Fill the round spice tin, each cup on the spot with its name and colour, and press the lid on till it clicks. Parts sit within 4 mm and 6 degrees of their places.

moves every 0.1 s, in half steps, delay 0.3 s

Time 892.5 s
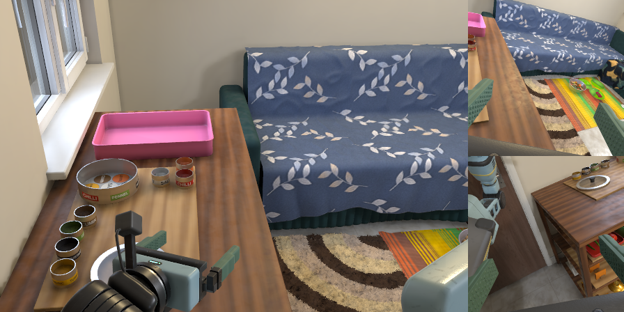C528 R610629354406529517520505598110e699680339 L490607380539525589592491463110e443665318

hold
B502499502
B507497505
B513494511
B520491517
B527487523
B534485527
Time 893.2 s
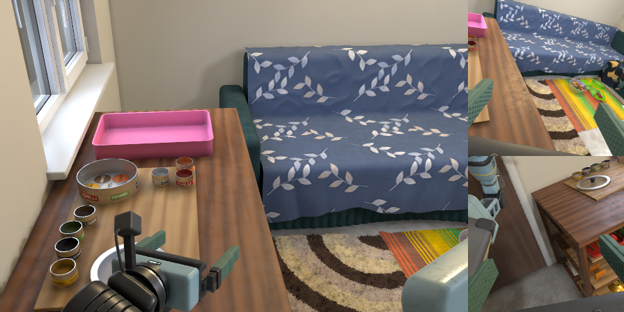C528 R610629356406530516519505598110e700680341 L489607380538524589593491463110e443665318

B540482532
B545480537
B550479541
B554477544
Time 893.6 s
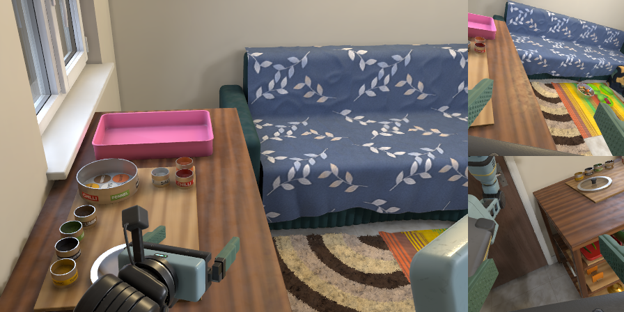C528 R611629369405529510512505599110e701680358 L489607385531524592595491470110e447665319

B558475548
B562474551
B564474552
B566473553
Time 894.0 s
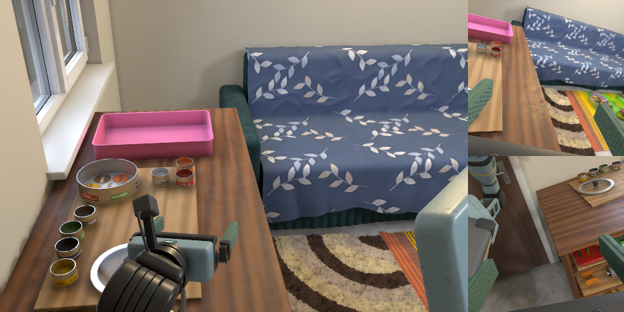C528 R611629392404530497499505600110e702680391 L488607393519524595598491482110e454665322

B567472554
B567472555
B566473554
B565473554
